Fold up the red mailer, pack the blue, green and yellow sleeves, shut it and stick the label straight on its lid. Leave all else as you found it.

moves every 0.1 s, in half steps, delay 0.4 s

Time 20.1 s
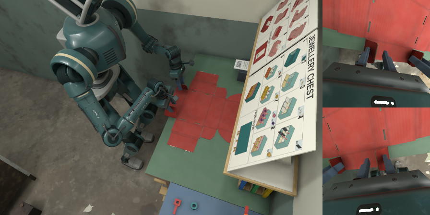C554 R490750426530595505464516408038e424719372 L506750465518595476463484408038e462729537

L500502500502500501500
hold
hold
R542500482e524486498 L542500482
R582500464500500500518e542476498 L585500467500500500518
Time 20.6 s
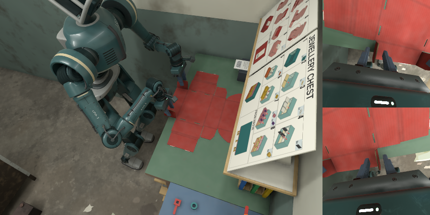C554 R488748421527596499464509407038e424717370 L508749470521596483463491408038e464728539

R595504450501500503500e544472499 L604502469501502503500
R587506443502498505500 L603506480500504504500
R582508436502496505500 L603508489502506505500
R580512430503494506500 L605510492502506508500
R578512429503494506500 L606512495502506508500
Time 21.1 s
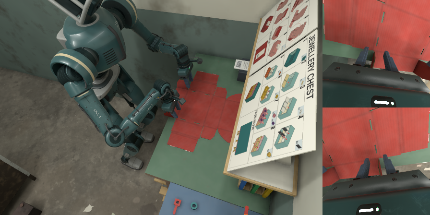C554 R502749415526597499464508407048e431713370 L523749465520597483462492408053e473725531

R572514433502494508500 L600514497502508508500
R554528448506494515500 L579528498507506513500
R538542464506496522500 L556542499508504518500
R521534479505498516500 L530534500507504516500
R507514492 L511514501
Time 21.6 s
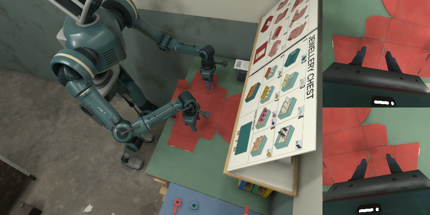C554 R524752397519598502468509406056e442705372 L551753463511598485458491410056e490713519

hold
R498500499500500500500
hold
R500502500 L500502500
R500510500500498504500 L502510501502502505500
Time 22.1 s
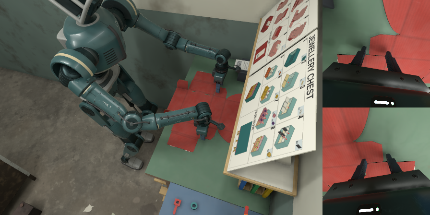C554 R529758392508599507469509405056e451700378 L559759463501600490456492411056e496705510

R500522500501496510500 L501522503504504509500
R500522500502496508500 L502522501503502506500
R500512500 L500512500
R500508500
L500508500499500502500
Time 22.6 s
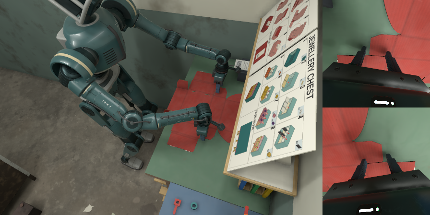C554 R529761391504600507470508405056e452699380 L559761463497600492455491411056e497703508

R502508505 L497508496
R503506511 L497506489
R506506517 L494506483
R508504523 L490504476
R507504520 L492504482
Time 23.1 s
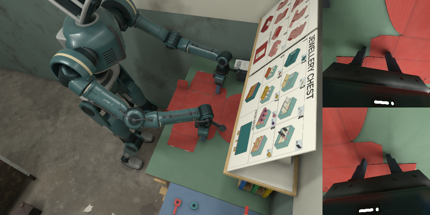C554 R529762392503600507471508405057e454699381 L559762463497600493455492411056e498702507

hold
hold
R506502510500500484500 L496502491491500488500
R505500512494502469500 L496502491482500474500
R503500511494502462500 L496500491481498469500
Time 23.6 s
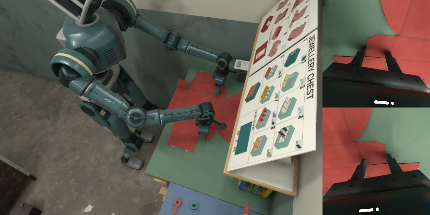C554 R530762394502600506470507405057e455698383 L558762461497600494456493411057e497702505

R502498513494502465500 L496500491482496471500
R505500512498506478500 L496500491486492483500
R508500511502514492500 L499502490491486495500
R509502509504516497500 L502502488496484500500
R508500507504516497500 L502502488497484501500
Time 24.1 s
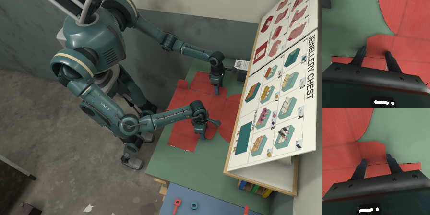C554 R530761394525597498469506405057e444706375 L558761461519597484456494410057e490713516

R507492508504510497500 L500492488496490503500
R507480513 L496480486
R506466517502500497500 L494468483496500500500
R508458523 L491460479495502497500
R509460528503498495500 L488460473
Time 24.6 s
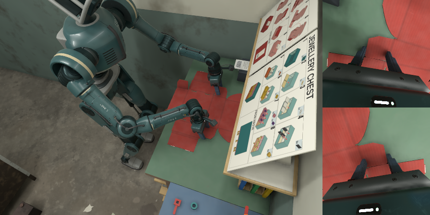C554 R531761393528596494457507410057e444707376 L559761460524596485468493406057e489714516

R510464535505494496500 L485466469496504500500
R511476545510490494500 L480476461489510503500
R512482548515490490489 L478484458482512504490
R513488546514494487500 L478488458479506500500
R515494543512498486485 L480494459482500499483
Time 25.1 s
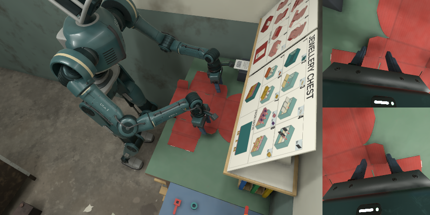C554 R533751398530595495459508409057e446705376 L557751456525595483467492406056e490713515

R513502537512500491500e498508508 L484502463484500500500
R513510535513500493495e500506509 L486510464486500504495
R514518533513500493500 L486518467488500505500
R514524533513500493500 L488524468488500505500
R510528526512500495500 L489528475485500506500
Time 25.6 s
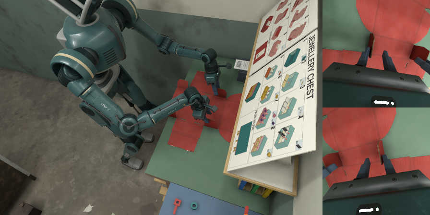C554 R536749409539592507465522409036e445707379 L552749445523592467462478410036e486716513

R507528520512500495500 L492526482487500507500
R504526514511500497500 L495526488491500504500
R502522508506500497500 L496522491495500502500
R497514505 L493514496
R493504505501498503500 L492504502
